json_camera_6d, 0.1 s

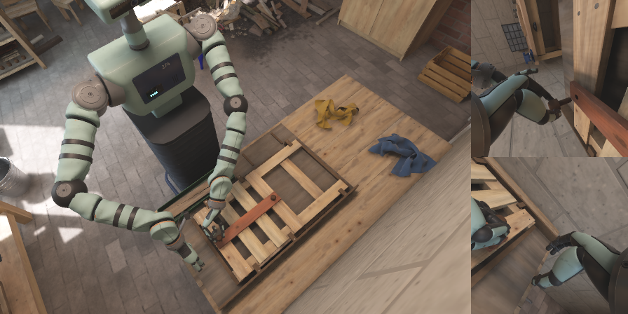R -142 353 918, 7 48 87, 62 66 -42, 56, tips 12 5 105, 20 74 106, 6 74 105. L -61 295 954, 45 87 17, 85 -48 20, 9, tips 12 -24 104, 13 -53 105, 5 -38 53. Base. Camera 1085, -7 -49 -87
{"right": {"position": [-0.142, 0.353, 0.918], "rotation": [0.783, -0.570, 0.250, 0.618, 0.663, -0.422], "gripper": 0.056, "thumb": [0.012, 0.005, 0.105], "index": [0.020, 0.074, 0.106], "middle": [0.006, 0.074, 0.105]}, "left": {"position": [-0.061, 0.295, 0.954], "rotation": [-0.256, -0.054, 0.965, 0.853, -0.482, 0.199], "gripper": 0.009, "thumb": [0.012, -0.024, 0.104], "index": [0.013, -0.053, 0.105], "middle": [0.005, -0.038, 0.053]}, "base": [0.000, 0.000, 0.000]}

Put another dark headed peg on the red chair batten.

{"right": {"position": [-0.142, 0.353, 0.918], "rotation": [0.783, -0.570, 0.250, 0.618, 0.663, -0.422], "gripper": 0.056, "thumb": [0.012, 0.005, 0.105], "index": [0.020, 0.074, 0.106], "middle": [0.006, 0.074, 0.105]}, "left": {"position": [-0.061, 0.295, 0.955], "rotation": [-0.257, -0.055, 0.965, 0.852, -0.484, 0.200], "gripper": 0.000, "thumb": [0.014, -0.034, 0.101], "index": [0.014, -0.042, 0.102], "middle": [0.005, -0.038, 0.053]}, "base": [0.000, 0.000, 0.000]}
